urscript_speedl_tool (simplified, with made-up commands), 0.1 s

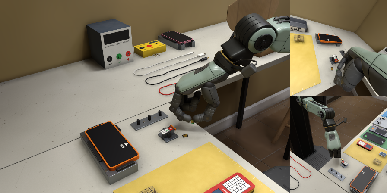R 96 429 563, -5 99 -14, -97 -1 25, 0, tips 22 43 129, 25 66 131, 8 52 85, -14 49 76. Camera 461, -3 52 85, 100 6 0

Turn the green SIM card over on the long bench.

speedl(in_tool([-0.041, 0.067, -0.006, 0.02, -0.55, -0.43]), a=5)
rq_move(255)
set_thumb([0.000, 0.000, 0.000])
set_index([0.000, 0.000, 0.000])
set_middle([0.000, 0.000, 0.000])
set_ring([0.000, 0.000, 0.000])
